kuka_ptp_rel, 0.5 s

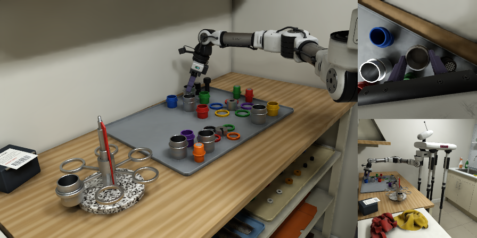R joints 48 92 -94 56 -75 69 -31, 935 -180 63, 30 23 -93, 60 -80 -1, 51. Torso joints 668. Base. Camera 9 853 541, 63 -65 -41, -73 -68 -5

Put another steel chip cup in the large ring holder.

PTP_REL {A1 0.34, A2 3.01, A3 1.37, A4 1.44, A5 1.13, A6 2.40, A7 1.78}
GRIP(38.8)
